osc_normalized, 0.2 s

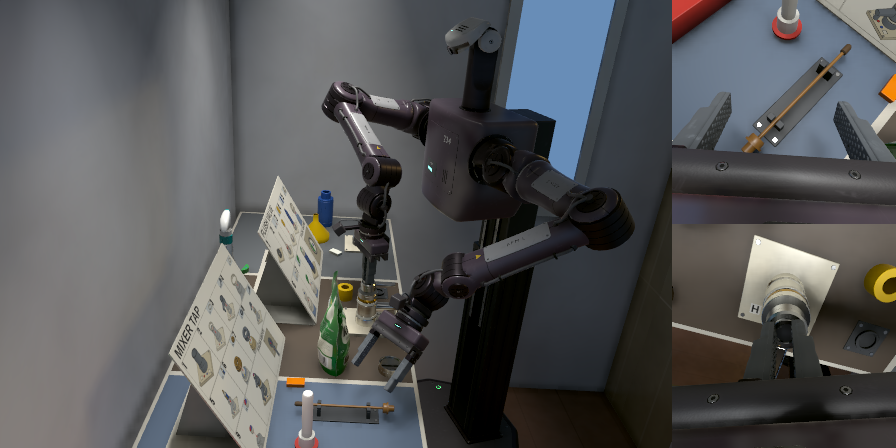R 350 102 146, 0 0 -100, 8 -100 0, 13. L 446 416 106, 66 26 -71, 37 -93 0, 90. Base. Camera 814 1282 860, -27 -87 -41, -96 28 4

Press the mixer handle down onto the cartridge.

[-0.005, -0.003, 0.002, 0.000, 0.000, 0.000, 0.77, -0.005, -0.003, 0.004, 0.000, 0.000, 0.000, -0.64, 0.000, 0.000, 0.000]
